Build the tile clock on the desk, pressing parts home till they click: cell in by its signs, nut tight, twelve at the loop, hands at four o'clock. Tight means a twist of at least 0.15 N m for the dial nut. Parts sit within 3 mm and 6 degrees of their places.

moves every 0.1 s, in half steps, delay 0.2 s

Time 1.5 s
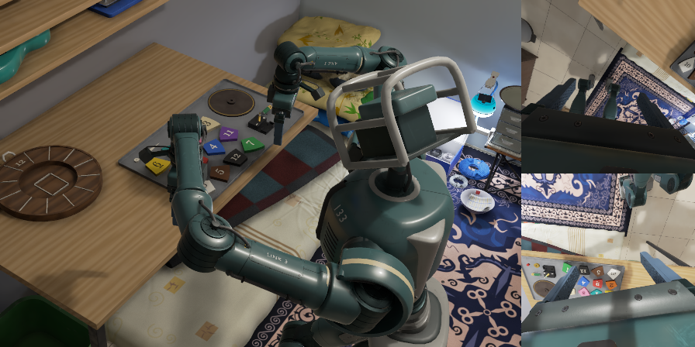C541 R528780620500600500479500402110e594747650 L471778544499600500522500598110e487730470

hold
B504500504
B514499516
B528498532
B542498547
B553498558
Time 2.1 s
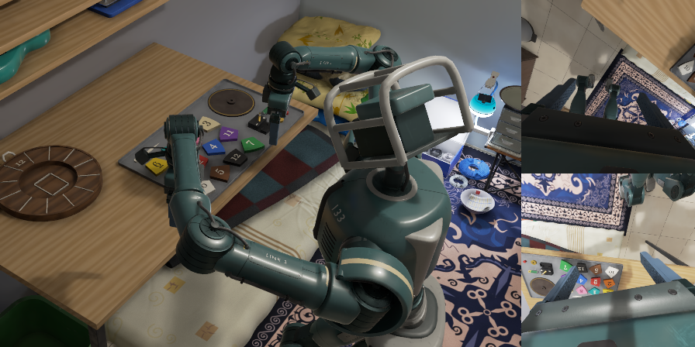C541 R522780620500600500481500402110e589747651 L468778541499600500519500598110e485730469

B560498566
B563498570
B563498571
B559498566
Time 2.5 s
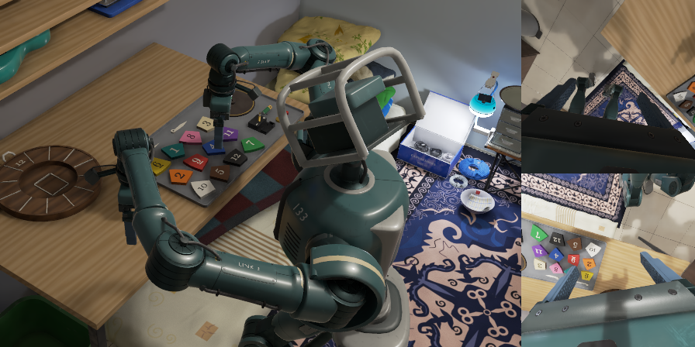C541 R482780612500600500499500400110e548747654 L442778526499600500502500600110e474730459

B552498559
B542498547
B530499534
B515499518
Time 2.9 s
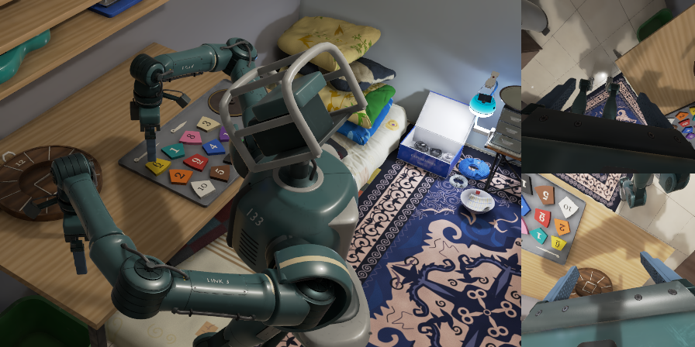C541 R446781599501600501515500401110e497747650 L421778507499600500485500599110e462730444

hold
hold
hold
hold
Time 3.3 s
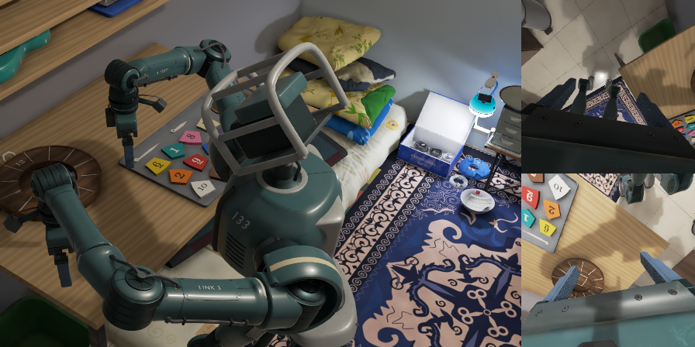C541 R433780592501600501522500402110e480747646 L414778498499600500479500598110e459731438

hold
hold
R498502501500502500497 L502500499
R491508505500514500500 L506498493
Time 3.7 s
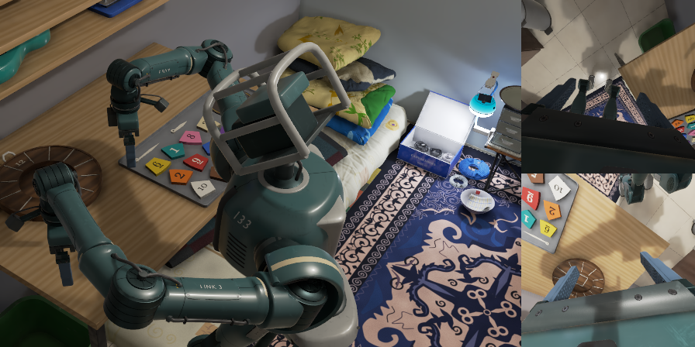C541 R434780592500600500522500402110e481747647 L414778498499600500479500598110e460730438

R485514512500530500494 L512494485
R475524518500552500500 L523488470
R466532523500568500494 L535486455
R459536528500578500500 L548480440
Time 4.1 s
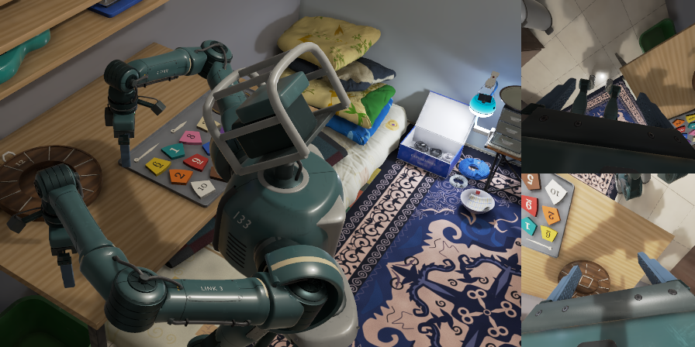C541 R431782594500600500507500400102e480747647 L416777496499600500479500598110e460730436

R458538530500584500493e494512500 L559476429
R458540530501584502500e491514499 L566472420
R456542531501584502494e490508497 L572470412
R455540529501584502500 L576468406
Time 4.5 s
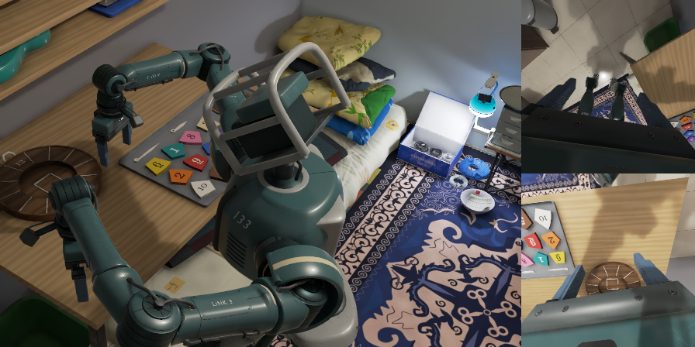C541 R423790599501600500451500413089e479749646 L427773483498600500479500598110e467729423

R456538531500586500495 L579466402
R458540530500586500500 L577468403e590504426
R458540530501586502496 L575468408e592508436
R456540531501586502500 L571470414e587514447
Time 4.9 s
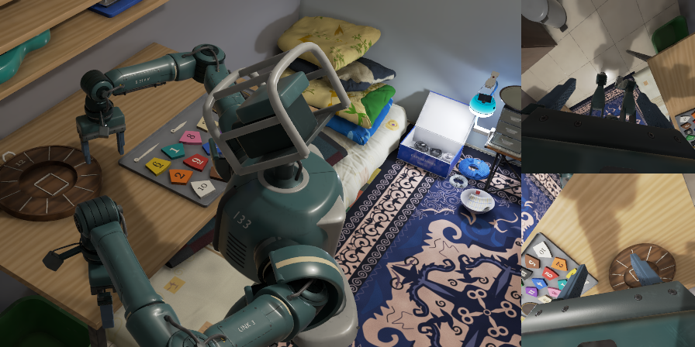C541 R413799606501600500410501457078e477750646 L443766463498600500479499598110e483729405

R456538531501584502500 L563474423e578518456
R456538531501584502500e474500488 L553478436e565516468
R458540530500586500497 L543482448e553514476
R458540530500584500500 L527488464
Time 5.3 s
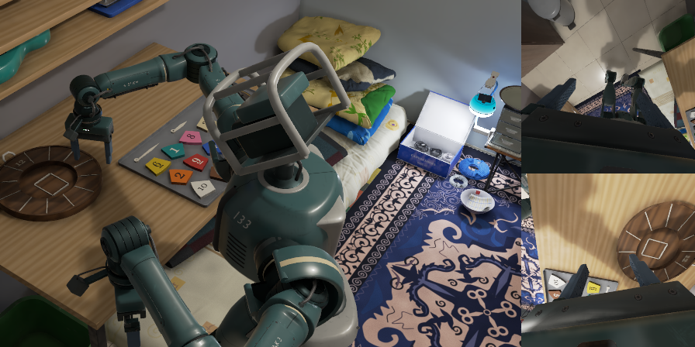C541 R404807612500600500402500518074e473748644 L457761446498600500479500598110e501731393

R455540529501586502500 L517492477
R455540529501586502500 L508496488
R456540531501586502500
R456538531501584502500
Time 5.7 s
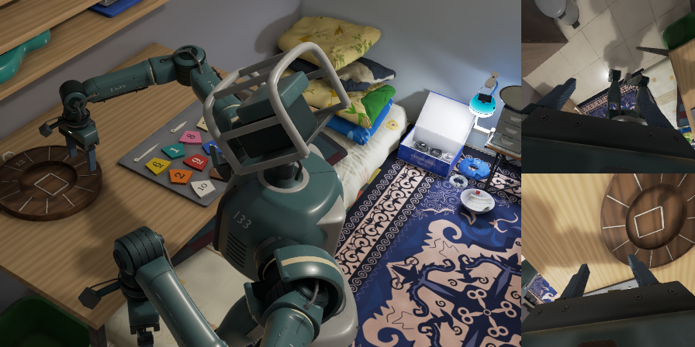C541 R395816618501600500431500572071e467748641 L462758439499600500479500598110e510734389

R456538531501586502500
R456538531501586502500
R456540531501584502500
R458538530501580502500
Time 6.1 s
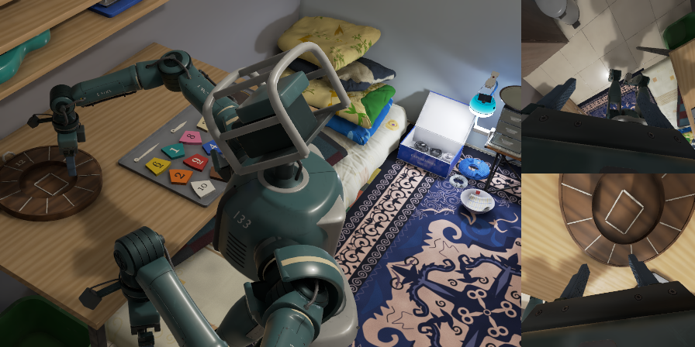C541 R386824625501600500486500599071e459750636 L462758439499600500479500598110e510734389

R461534527501574502500
R469526520501560502500
R478520515501542502500
R488514509501522502500
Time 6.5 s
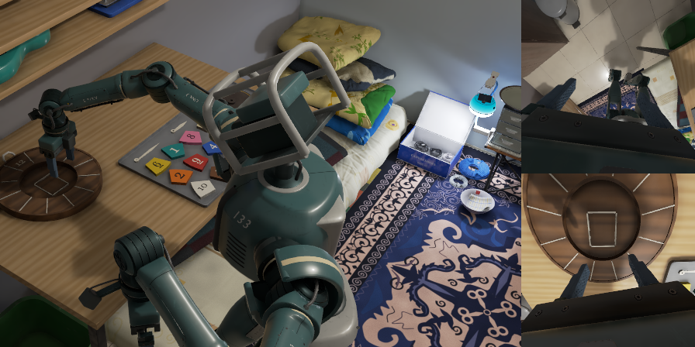C541 R377832631500600500541500591071e450754628 L462758439499600500479500598110e510734389

R497510503
hold
hold
hold
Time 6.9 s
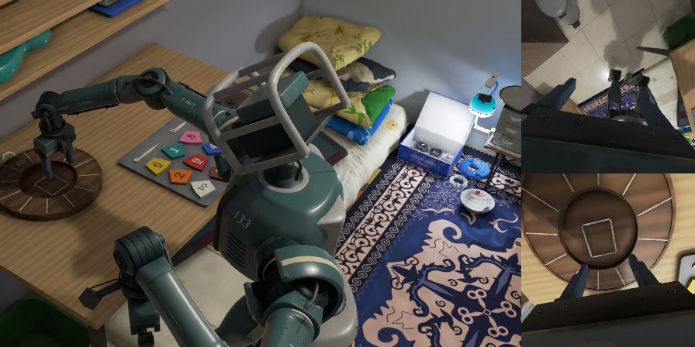C541 R375835632500600500554500584071e447757625 L462758439499600500479500598110e510734389

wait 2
R499520496
R497538491
R495552487
R494554485
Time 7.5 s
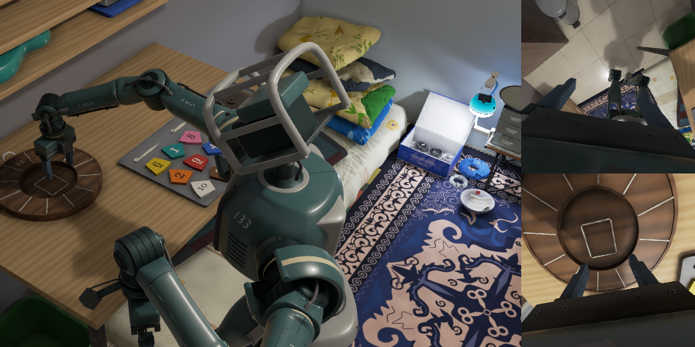C541 R375837631500600500553500585071e446757624 L462758439499600500479500598110e510734389

R498548490
R502538493
R509522495
R517508489
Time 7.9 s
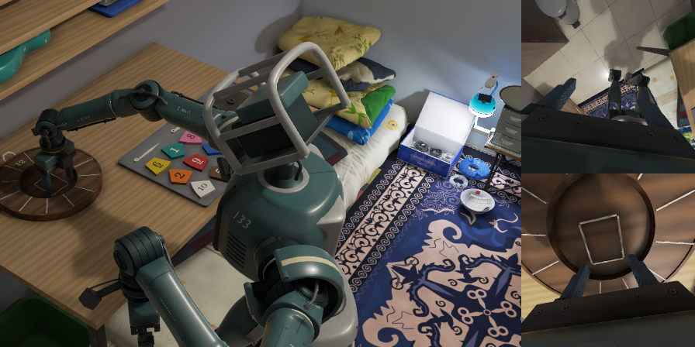C541 R374847629500600500554500584071e444763621 L462758439499600500479500598110e510734389

R524500485
R529500481
R541502472
R553502465
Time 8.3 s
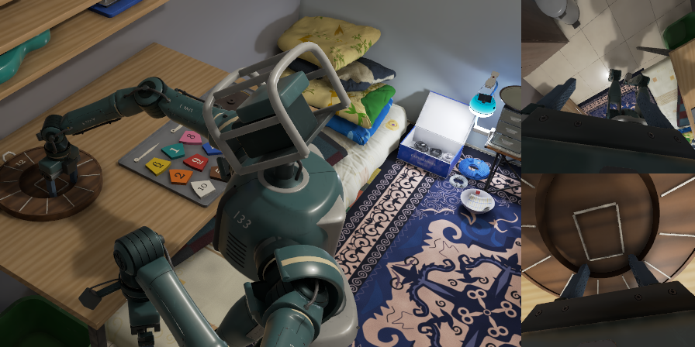C541 R378849627499600500554500584070e446762623 L462758439499600500479500598110e510734389

R562502460
R562502460497500497500
R562500460e540494532
R562500460e539498530
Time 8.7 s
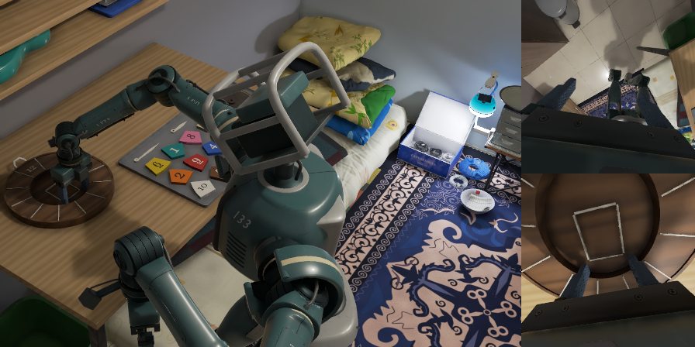C541 R388849620499600501554500584070e453758631 L462758439499600500479500598110e510734389

R562500460
R561502463
R561500463
R563500462
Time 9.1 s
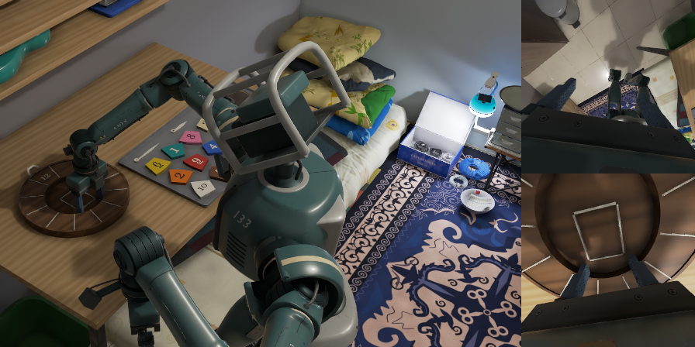C541 R400849612499600500554500584070e460757637 L462758439499600500479500598110e510734389

R562500460
R560502461
R558500461
R561500463
